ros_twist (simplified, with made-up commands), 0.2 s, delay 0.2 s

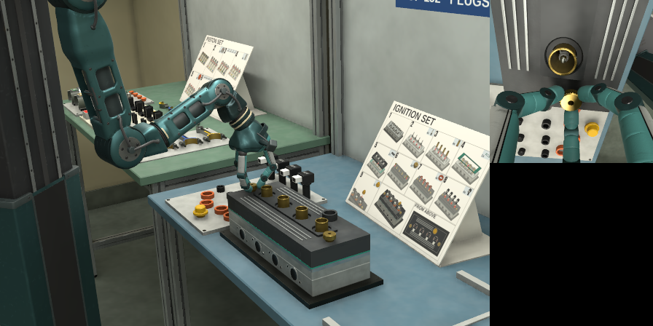R 298 296 123, -1 0 -100, -89 -45 1, 20, tips 0 -18 151, 15 9 151, -17 10 151. Base. Camera 910 -1139 715, -38 87 -33, 92 38 -6

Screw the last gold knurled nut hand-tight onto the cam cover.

twist: {linear: {x: -0.002, y: -0.001, z: 0.003}, angular: {x: 0.00, y: 0.00, z: -2.12}}
gripper: {position: 0.005}
thumb: {thumb_x: 0.000, thumb_y: 0.000, thumb_z: 0.000}
index: {index_x: 0.000, index_y: 0.000, index_z: 0.000}
middle: {middle_x: 0.000, middle_y: 0.000, middle_z: 0.000}
cmd_vel: {linear: {x: 0.000, y: 0.000}, angular: {z: 0.00}}
